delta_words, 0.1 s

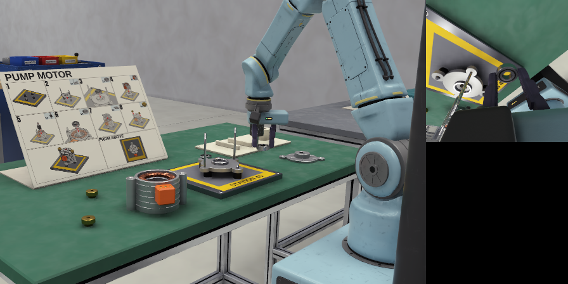R 124 296 1280, 0 100 1, 100 0 5, 33. Camera 382, 1 23 97, 100 -2 0

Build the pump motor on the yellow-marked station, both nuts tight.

R left 36 up 6 near 36 tipaway 0 close 33
